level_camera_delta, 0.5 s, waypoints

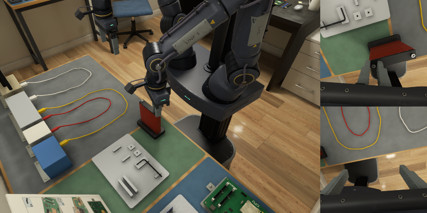R -211 462 793, 0 100 0, -57 0 82, 110. L -15 563 514, 0 100 0, -38 0 93, 14. Base. Camera 699, -1 72 69, 100 1 0

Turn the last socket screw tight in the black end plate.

R500500500500500500500 L501500501500361500500 B500500500
